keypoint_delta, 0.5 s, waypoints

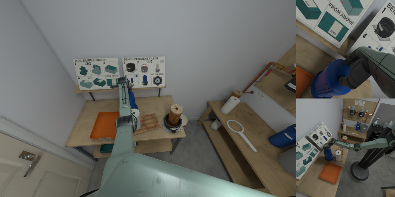R -213 673 722, -1 100 0, -3 0 100, 45, tips 19 25 148, 27 90 150, 5 88 149, -16 84 145. Base. Head -75 46. Camera 1020, 0 72 69, 100 0 0

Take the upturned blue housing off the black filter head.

R502537498499499516500499487t504539487i500474494m501488496r500500500 B500500500 E501500
